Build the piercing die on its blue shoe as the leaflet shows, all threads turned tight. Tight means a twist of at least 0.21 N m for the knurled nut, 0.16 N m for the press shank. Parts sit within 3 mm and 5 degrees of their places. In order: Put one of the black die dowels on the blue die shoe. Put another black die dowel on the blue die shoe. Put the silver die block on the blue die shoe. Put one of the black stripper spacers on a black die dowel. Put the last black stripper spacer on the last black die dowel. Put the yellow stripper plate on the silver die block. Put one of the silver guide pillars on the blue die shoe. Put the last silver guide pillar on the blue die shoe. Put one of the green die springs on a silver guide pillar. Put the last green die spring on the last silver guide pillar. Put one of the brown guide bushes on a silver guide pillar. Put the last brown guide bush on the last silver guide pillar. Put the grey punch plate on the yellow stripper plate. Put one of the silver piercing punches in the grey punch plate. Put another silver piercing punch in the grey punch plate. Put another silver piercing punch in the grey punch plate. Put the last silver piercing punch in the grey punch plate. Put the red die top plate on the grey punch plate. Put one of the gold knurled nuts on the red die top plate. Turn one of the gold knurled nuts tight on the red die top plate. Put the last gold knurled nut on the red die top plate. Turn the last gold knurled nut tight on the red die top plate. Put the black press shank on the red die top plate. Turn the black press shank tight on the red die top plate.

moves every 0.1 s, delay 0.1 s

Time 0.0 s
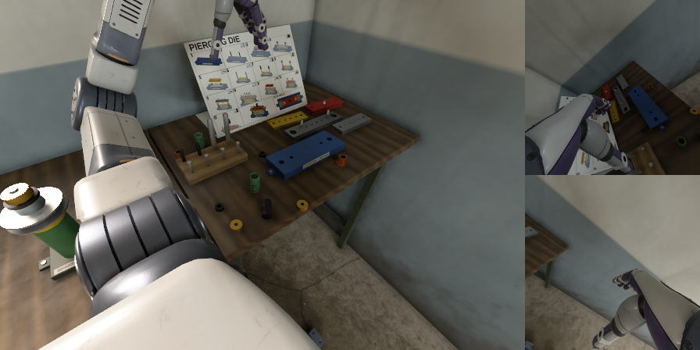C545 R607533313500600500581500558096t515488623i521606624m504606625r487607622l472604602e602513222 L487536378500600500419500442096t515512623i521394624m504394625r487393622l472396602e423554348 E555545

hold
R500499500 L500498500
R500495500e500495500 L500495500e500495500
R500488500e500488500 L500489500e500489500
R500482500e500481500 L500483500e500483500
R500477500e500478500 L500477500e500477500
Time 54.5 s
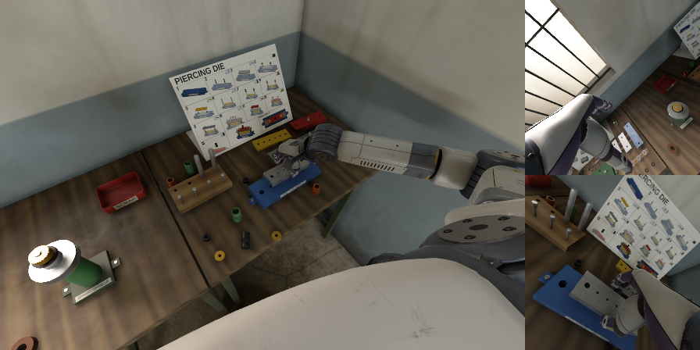C553 R519646364501600500442501581046t515519624i524579625m506580625r490542556l478542551e607584309 L350533247500600500541500409096t515512623i521394624m504394625r487393622l472396602e367551179 E476553

hold
hold
R499504499
R499512499
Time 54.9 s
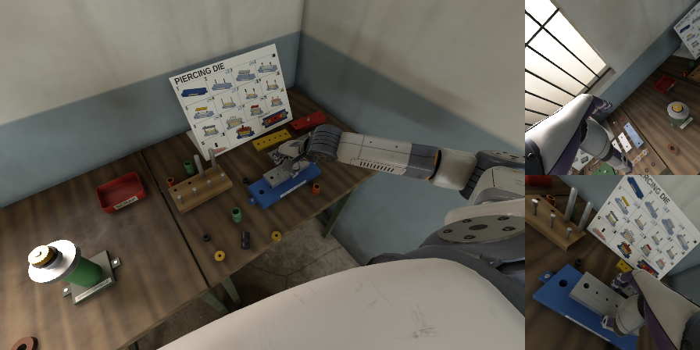C553 R519646364501600500442501581046t515519624i524579625m506580625r490542556l478542551e607585309 L350533247500600500541500409096t515512623i521394624m504394625r487393622l472396602e367551179 E476553

R500521499
R500521500500501500500
R500513499
R500503499
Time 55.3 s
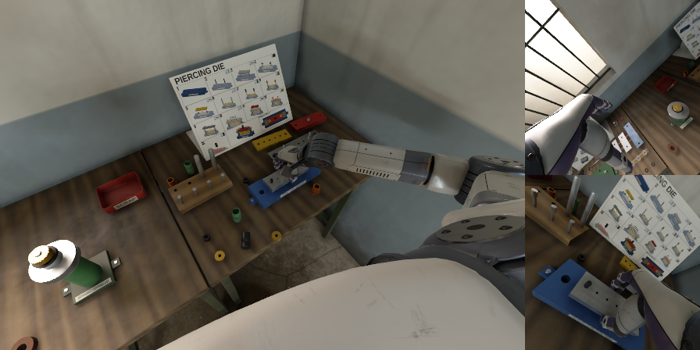C553 R519654364501600500442501581046t515519624i524579625m506580625r490542556l478542551e606588309 L350533247500600500541500409096t515512623i521394624m504394625r487393622l472396602e367551179 E476553

Rt505541484r500501500
hold
R500498499
R500501499t502522495i499488499m500489498
Rt499500500i500499500m500499500r500499500
R500500499t500498500i500502500m500502500
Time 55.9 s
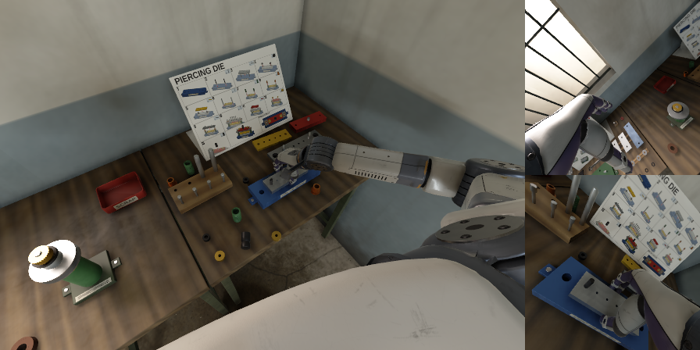C553 R518655364501600500442500582046t515518624i524579625m506579625r490543556l478542551e606589308 L350533247500600500541500409096t515512623i521394624m504394625r487393622l472396602e367551179 E476553

Rt500497500i500504500m500504500
Rt500487499i500510500m500510500r500499502l500499501
Rt500484500i500514500m500513500r500497503l501497503
Rt500490500i500507500m500506500r500499506l500499504
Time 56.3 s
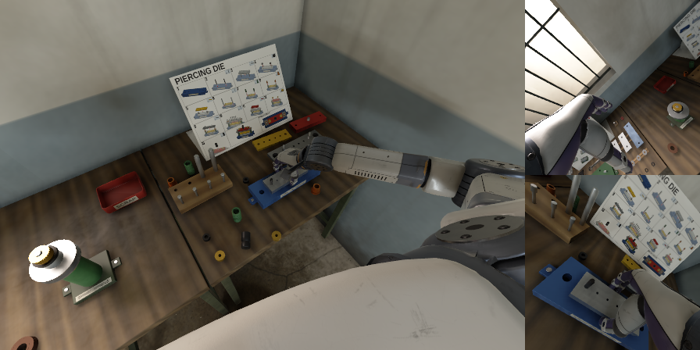C553 R518655364501600500442500582058t515513624i524585626m506585626r490541557l478542551e606589309 L350533247500600500541500409096t515512623i521394624m504394625r487393622l472396602e367551179 E476553

Rt500498500i500498500l500499503
Rm500497500r500500503l501499505
Rr500500502
Rm500498500r500500502l501500504
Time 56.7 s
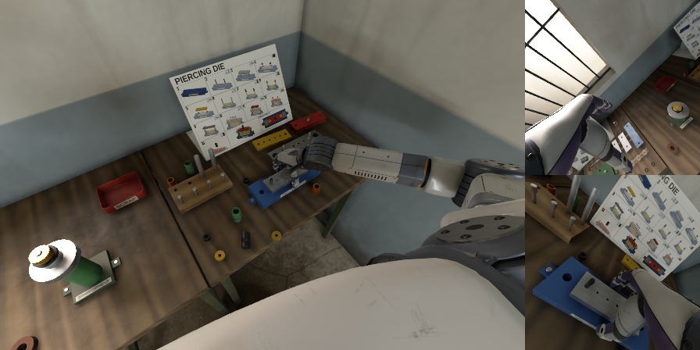C553 R518655364501600500442501582072t515503624i524590626m506591626r490540562l478539556e606589309 L350533247500600500541500409096t515512623i521394624m504394625r487393622l472396602e367551179 E476553

Rm500498500r500500502l500500502
R500491500r500500502
R499476500500499500500
R493467501500495500500
